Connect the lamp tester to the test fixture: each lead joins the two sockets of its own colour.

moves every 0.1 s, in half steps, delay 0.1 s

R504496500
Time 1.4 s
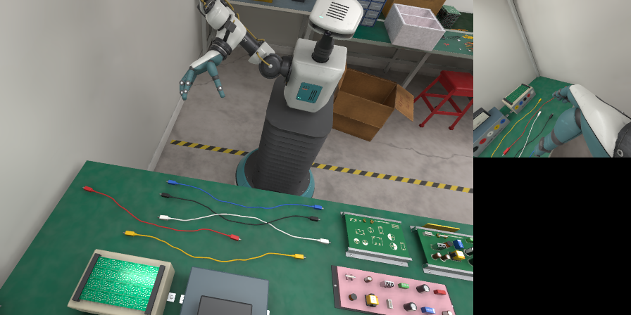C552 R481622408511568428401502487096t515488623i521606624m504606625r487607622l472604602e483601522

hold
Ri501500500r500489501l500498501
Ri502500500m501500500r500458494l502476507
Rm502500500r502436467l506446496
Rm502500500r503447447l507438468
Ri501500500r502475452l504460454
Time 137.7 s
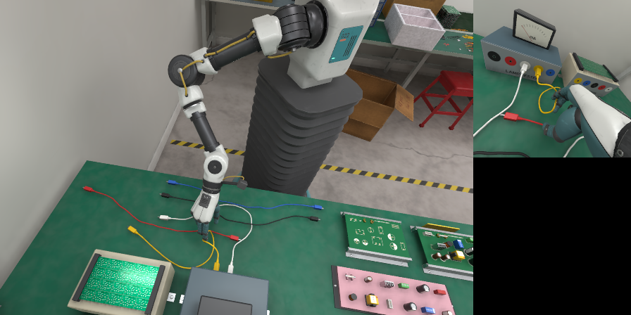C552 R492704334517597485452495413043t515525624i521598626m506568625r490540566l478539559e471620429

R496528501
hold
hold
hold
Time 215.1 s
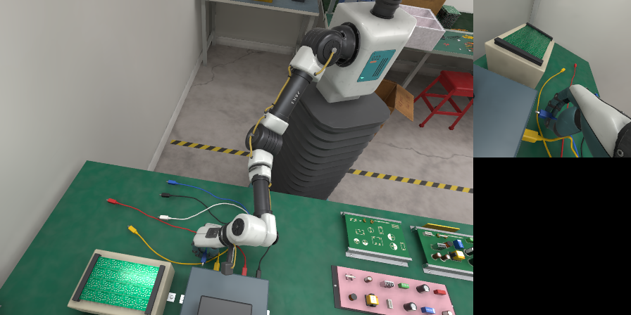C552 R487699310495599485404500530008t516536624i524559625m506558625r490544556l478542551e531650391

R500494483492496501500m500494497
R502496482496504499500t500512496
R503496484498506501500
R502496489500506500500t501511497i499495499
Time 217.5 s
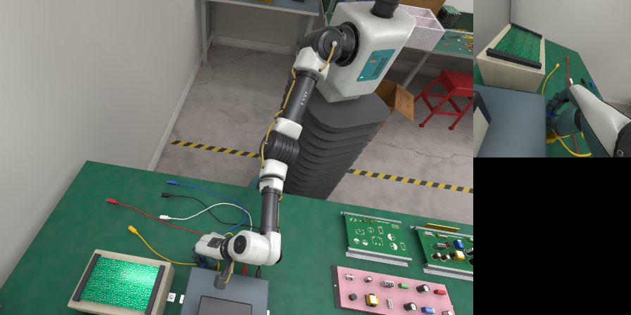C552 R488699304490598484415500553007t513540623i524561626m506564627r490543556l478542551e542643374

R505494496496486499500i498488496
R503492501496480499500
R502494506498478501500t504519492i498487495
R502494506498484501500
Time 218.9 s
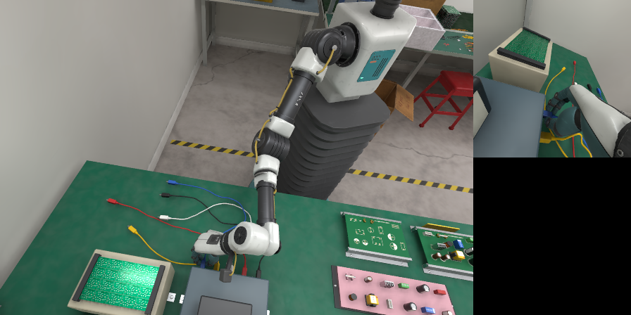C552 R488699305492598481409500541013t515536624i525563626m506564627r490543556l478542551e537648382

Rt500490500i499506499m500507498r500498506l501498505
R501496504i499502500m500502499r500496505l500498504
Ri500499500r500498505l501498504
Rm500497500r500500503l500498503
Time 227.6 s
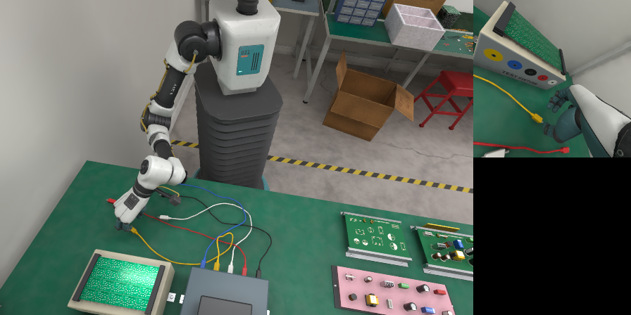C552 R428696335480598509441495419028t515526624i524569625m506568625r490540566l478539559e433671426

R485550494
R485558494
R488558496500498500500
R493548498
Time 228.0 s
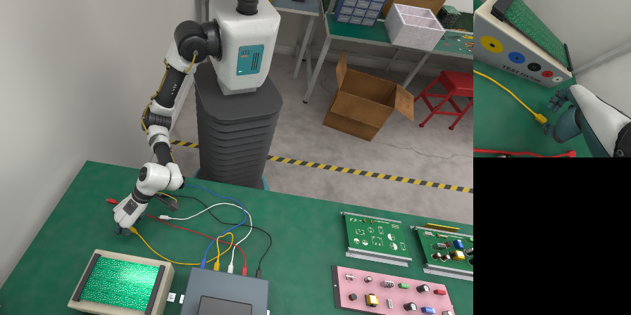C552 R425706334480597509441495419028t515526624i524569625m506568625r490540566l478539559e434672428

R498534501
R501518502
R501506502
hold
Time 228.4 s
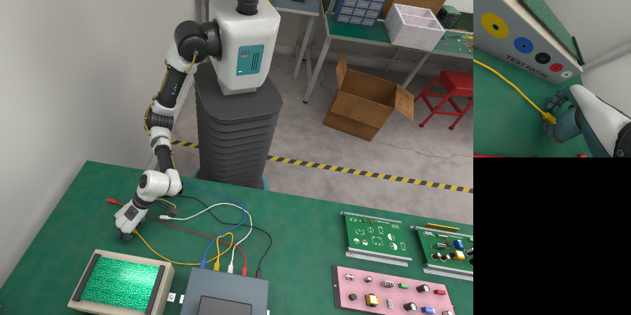C552 R424713333480598509442495419028t515526624i524569625m506568625r490540566l478539559e435673429

hold
hold
R502498499t500510500i500489500m500489500
R502498499499502503500
Rt500505500i500494500m500498499
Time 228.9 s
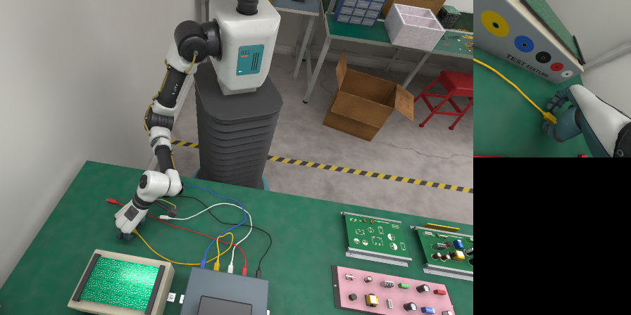C552 R424713333480598509442495419020t515529624i524564626m506564626r490540566l478539559e435673429

Rt502519494i498491497m499491496r500500498l501500499
Rt505536482i497483492m499482490r500500497l501500497
Rt507546471i496476488m498475487
R503498501t507544472i496476488m498477487r500500497
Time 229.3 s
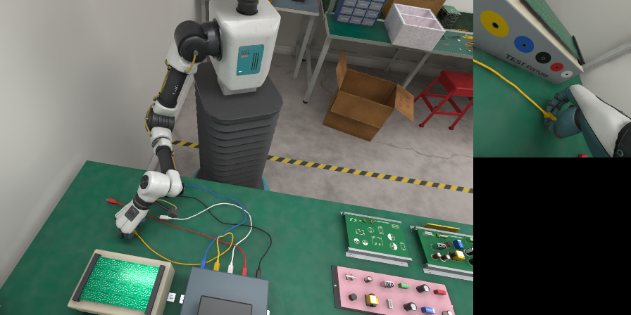C552 R424713333479597509441494419007t516536623i524559625m508559624r490540564l479539557e436673429

Rt505539477i496479490m496479489r500500497l500500498
Rt504532484i498482493m498483492l500500498
R501494502t503530485i498483493m498484492r500500497l500501498
R501482502499494498500t503529486i496485494r500500497l500501498
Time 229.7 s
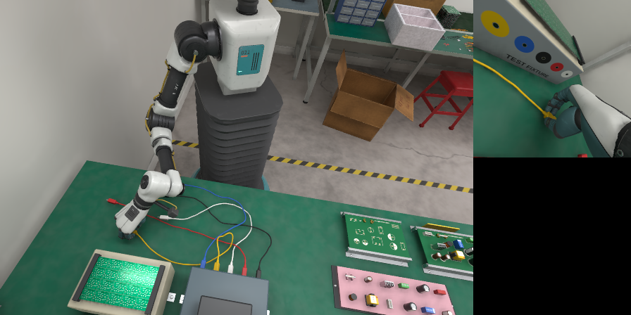C552 R424713333479597509441494419008t516536623i524559625m509559625r491540561l479540555e436673429

R501468502499488498500t502524490i497488496m496487494l500501498
R504452499499478498500t502521491i497489496m499488494r500501497l500501498
R509448495499472498500t502520492m500489495l500501498
R516456490499464498500m500490495
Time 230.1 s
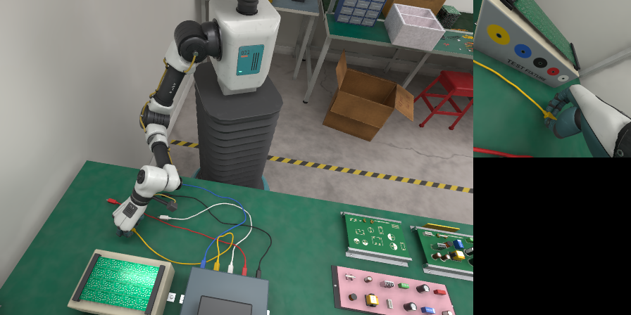C552 R424706333479598506452495413008t516536623i523560625m505559625r491541557l479541552e429669430

R523470486497460499500t501521491m500489495r499501499l500501499
R526480483497456497500t502523490i498487495m500488494
R526482483497456497500t502525489i498486494m500487494r499501499
R524484483499456496500t502529487i498484494m500485493r500502499
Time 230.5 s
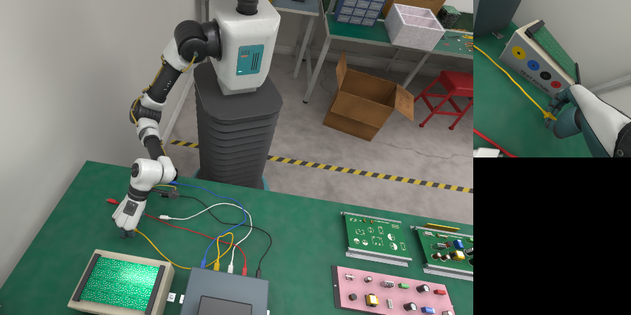C552 R428701329480598499478494403008t516536623i523559625m506559625r490541556l478542551e421665431

R524484483497456497500t502529486i498484493
R525482481497458497500m499485492
R526484483497458497500t502528487i498486494
R525482481497458497500t502526489i498488495m497486493
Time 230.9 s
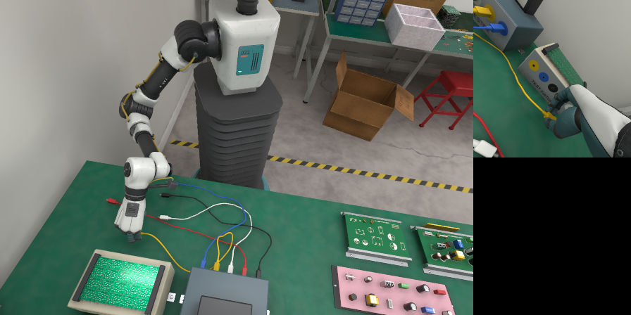C552 R433699325483598492507493400008t515536623i524558625m508559625r490543556l478542551e415659430

R524484483497456497500t502525489m497487493
R523482482497456497500t502526488m497486493
R524484483497456497500t502523490i498489496m499488494
R525484485497458497500
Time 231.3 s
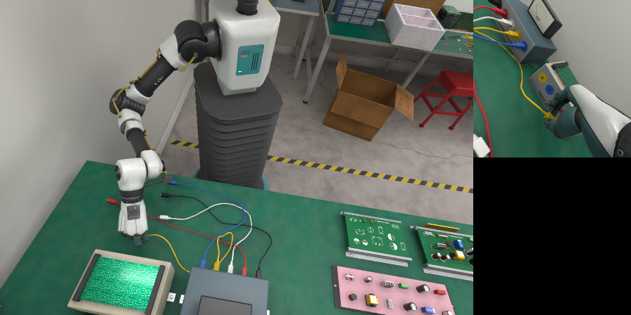C552 R438696322488598486535490407008t515535623i524559625m506559625r490543556l478542551e409653427

R526486489499456496500t503525490m500487494
R527488497499456496500
R527492506497456499500t503526488i497488495m499486493
R527494512497458499500t502525489m499487493
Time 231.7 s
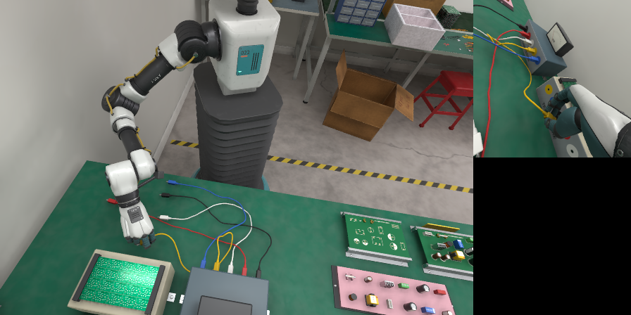C552 R442695320494598482557489419008t515536624i524559625m507559625r490543556l478542551e407649424

R528496514497458497500t502523490i498489496m499488494
R528496514497456497500t502525489i498488495m499486493
R528498514499456496500
R528496514499456496500
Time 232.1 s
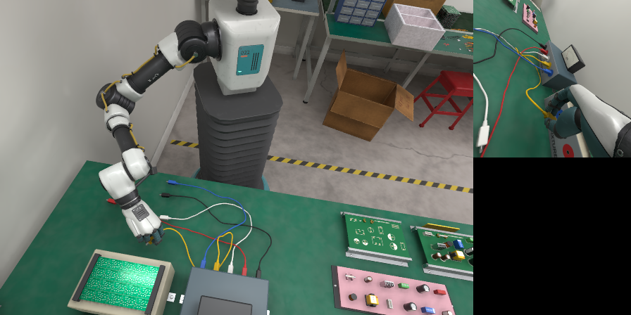C552 R448695322502598479580486442008t515535624i523559625m508559625r490543556l478542551e405644421

R530494513499456496500
R528496514497456499500
R530496513497456499500i499489496
R528496514497456497500m497486493
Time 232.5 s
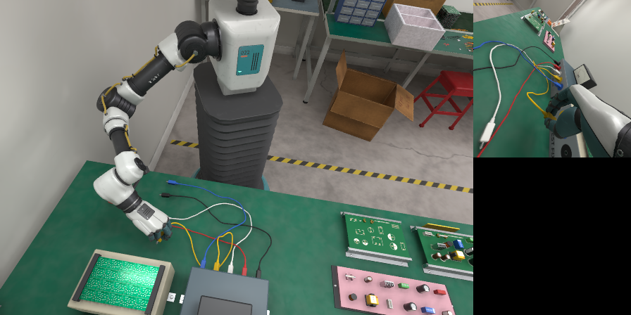C552 R453694325509597480593484468008t515535624i523559625m508559625r490543556l478542551e407646417

R527496512499458496500
R526498508499458498500
R524502502499460498500
R515506493497468499500
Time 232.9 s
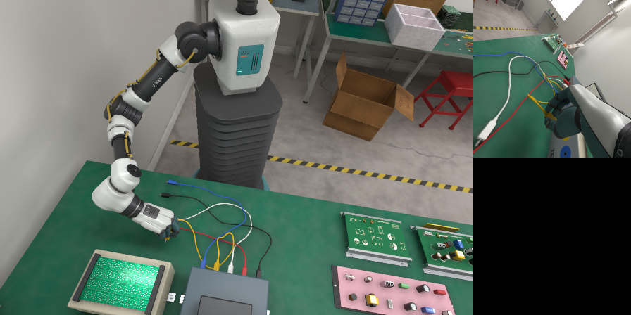C552 R459695326517597482598482495007t515536623i524559625m505558624r490543556l478542551e415651411

R506508487499476498500
R503506491
R503500497500496500500
hold
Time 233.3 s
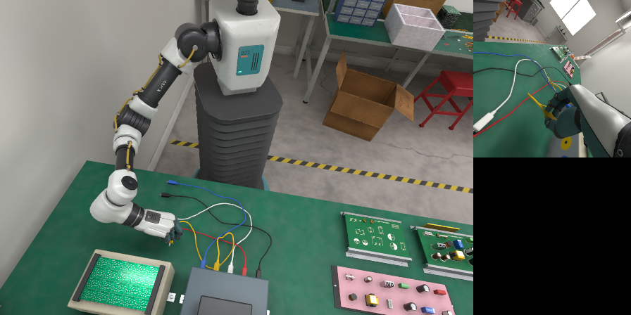C552 R460696324519597484598481506007t515536623i524559625m505558624r490543556l478542551e420654406

hold
hold
R496504482
R492512463498500501500
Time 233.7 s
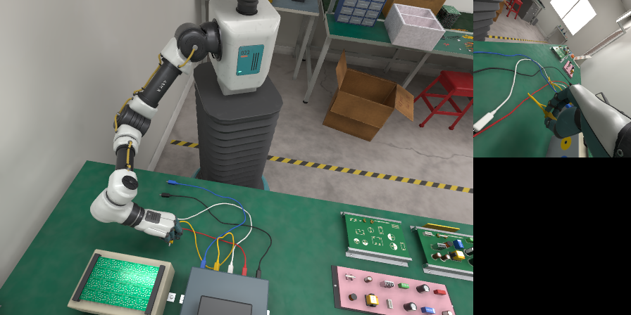C552 R459696323519597483598482506007t515536623i524559625m505558624r490543556l478542551e421654405

R494514456
R496510463
R499502479
R500498494
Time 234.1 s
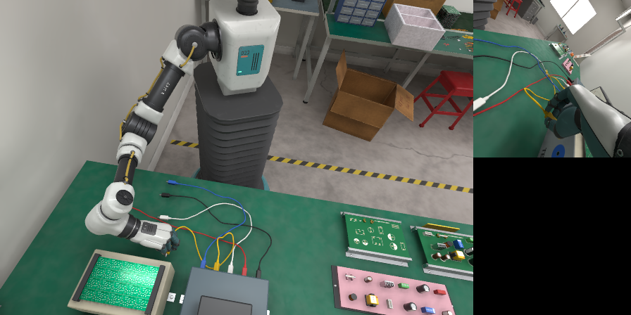C552 R458699316519597483598481506007t515536623i524559625m505558624r490543556l478542551e428654398

hold
hold
hold
R501496496496504501500
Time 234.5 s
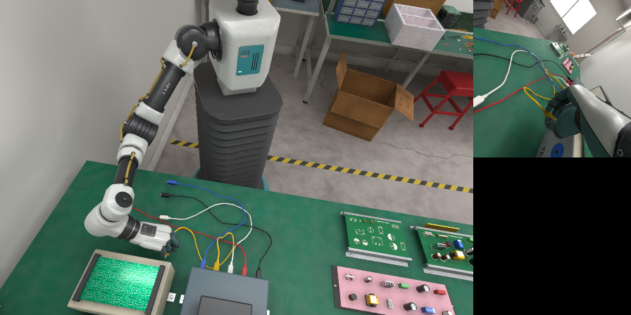C552 R458699315519597483598482506007t515536623i524559625m505558624r490543556l478542551e428654398

R500496487492506501500
R499496484
R498496482496500501500
R499496484498494501500t501524490i497488495
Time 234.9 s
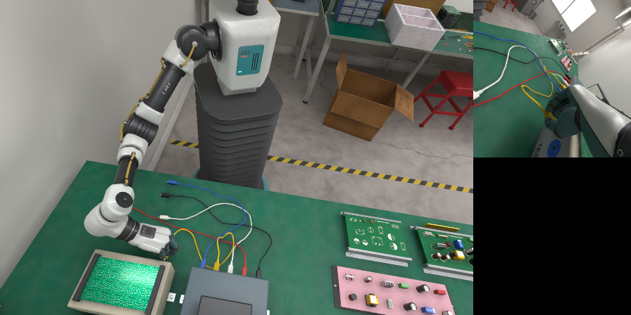C552 R457699313518596479598482504007t515536623i524559625m505558624r490543556l478542551e428654398

R499496485498492501500
R497496492498494501500
Rt501527487i497485494m501485491
Rt502531485i497483493m500483490
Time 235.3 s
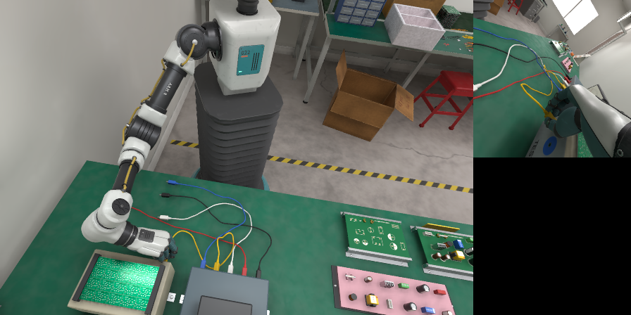C552 R457699310519596479598483509007t516537623i524559625m506558624r490543556l478542551e432653394

Rt502534482i496481492m499481489
hold
Rt501533483i495484493m496483490
R501496497t501531485m496484491
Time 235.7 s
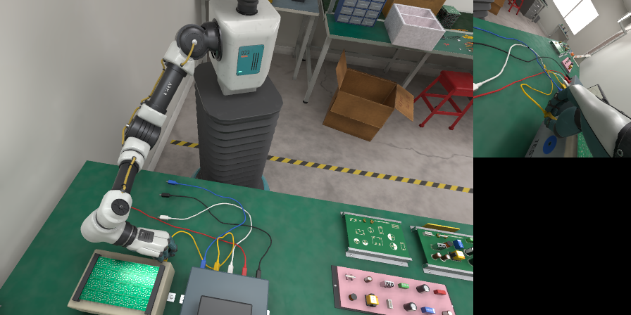C552 R457699310519596479598483509007t516537623i524559625m507558624r490543556l478542551e432653394

R500494494t501529486i497484494
R497494486498500501500m501483490
R496494482498498501500t503531485i497482493m502482490
R496496482t502530485
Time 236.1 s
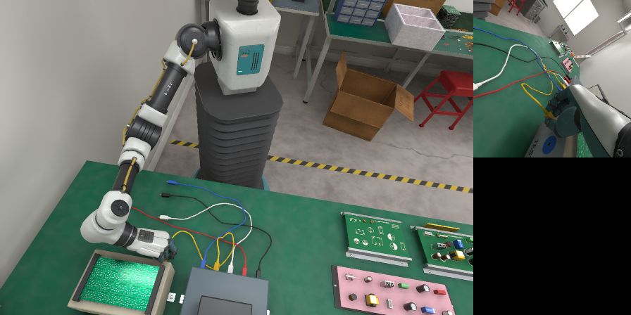C552 R456699309519596480598482510007t515537623i524559625m503558624r490543556l478542551e433652392

R497494486498498501500
Rt501529486
hold
Rt500530485i497480491m505482489
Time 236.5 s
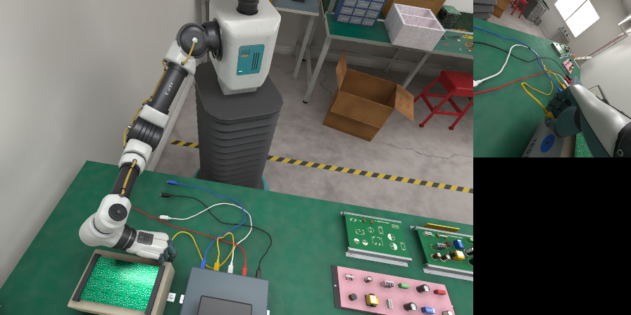C552 R457699309520596480598482511006t516538623i524560625m500558624r490543556l478542551e435651390

hold
R497494492498504501500t504533483i496480492m504483492
R498496501498506501500
R499496504498508501500t502531484i495482492m502484492
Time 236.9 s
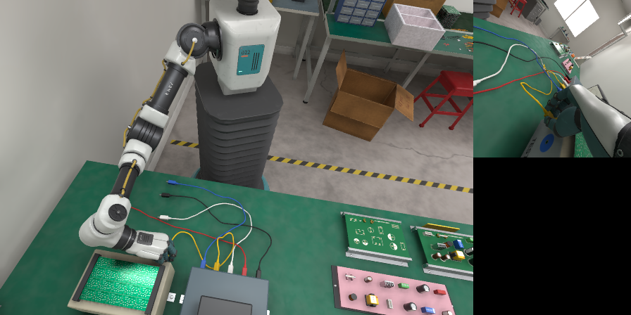C552 R456699309520596480598482510006t517538623i525560626m500558624r490543556l478542551e434652391

R502494506498508501500
R502494506t503529486i496482493m505485493
Rt503528487i496484494
hold
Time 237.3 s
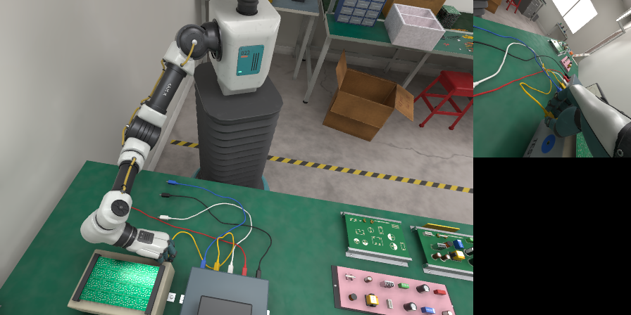C552 R457699309519596479598482507006t516538623i524560625m503558625r490543556l478542551e432653393

Rt503526488
R500496506t503525490i497485495m502486494
Rt502522491i497487495m502487494
Rt502520492i497488496m501488495
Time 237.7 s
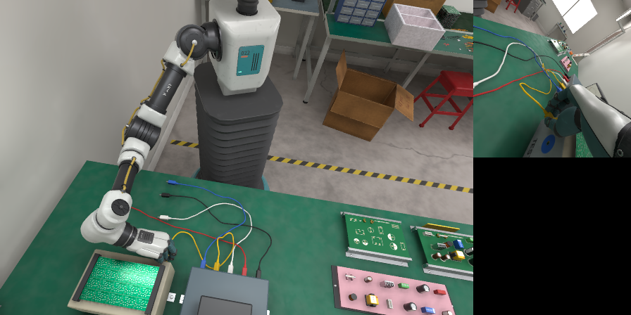C552 R457699309519596478598482507007t515537624i524559626m505558626r490543556l478542551e432653394

Rt502519493i497489496m500489495
Rt501511496i498494498m500494497r500499502l501499502
Rt500498499i500503499m501503498r500498506l500499503
Rt500490501i500509500m501509500r500499506l501498507
Rt500489501i500510500m500510500r500499505l501498506
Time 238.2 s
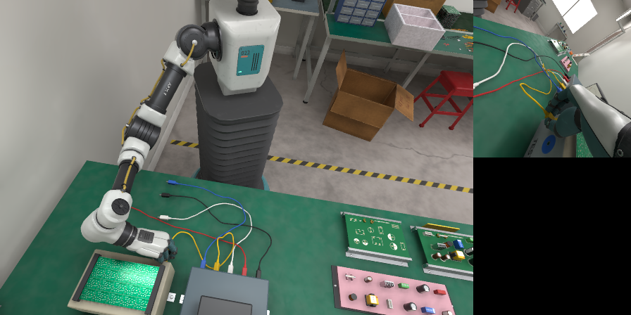C552 R457699310519596479598482507013t515534624i524562625m506562625r490541561l478541554e432653394

Rt500490501l500499504
Rt500496500i500503500m500503500r500500502l500499502
Ri500499500r500500502
Ri500499500m500499500
Rr500500502l500500501
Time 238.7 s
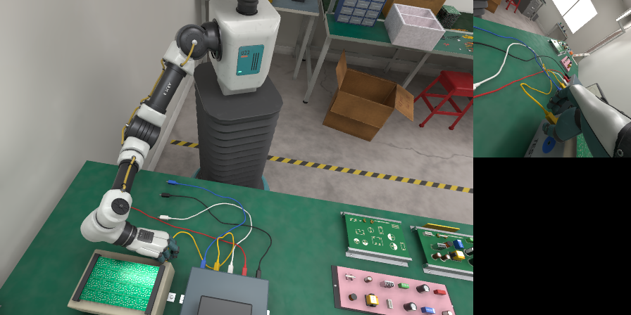C552 R456699310519596479598482507028t515525624i524568625m506569625r490541565l479539559e432653394

R501492504500502500500r500499501
R499480509501506502500r500499501
R497470516501512502500
R499464523501522502500
R506466530503532501500
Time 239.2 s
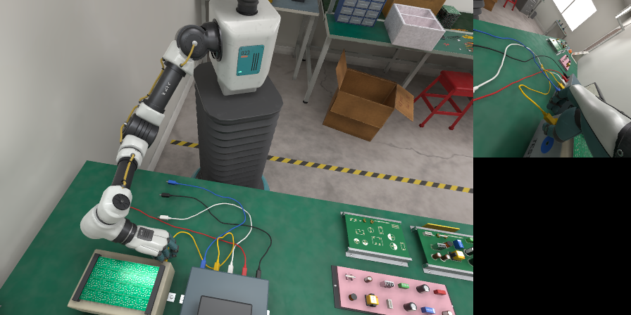C552 R456696311517596478599483501028t515525624i524568625m506568625r490540566l478539560e426653399

R514476535503538501500
R518488536503542501500
R522496535503544501500
R522496535503544501500
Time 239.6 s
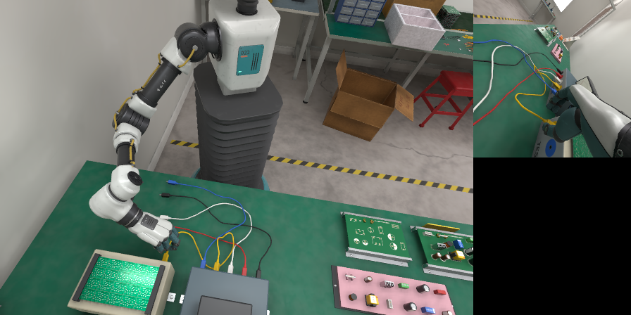C552 R458692317509597476596485476028t515525624i524568625m506568625r490540566l478539560e417653412

R522494535503542503500
R522494533503542503500
R523494532503544501500
R522496533503544501500
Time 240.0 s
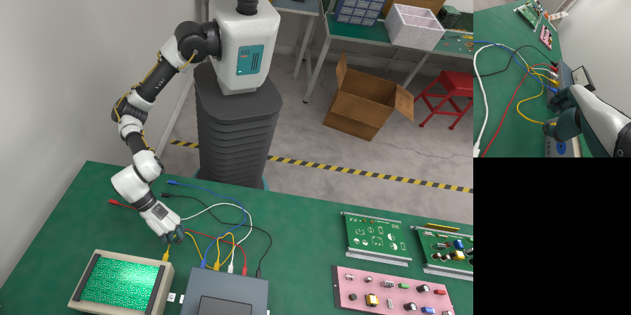C552 R462692323501597477585487449028t515525624i524568625m506568625r490540566l478539560e415657421

R518496534503544503500
R510500535503544503500
R495506535501544504500
R483510537501544504500
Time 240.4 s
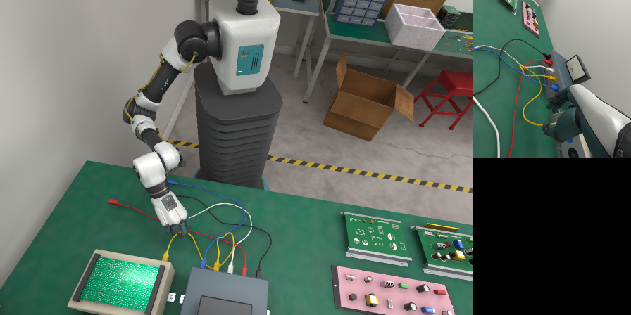C552 R464692330493598479567489426028t515525624i524568625m506568625r490540566l478539560e422665430

R477512537503544503500
R474512536503544503500
R474514536503542503500
R474514536503542503500
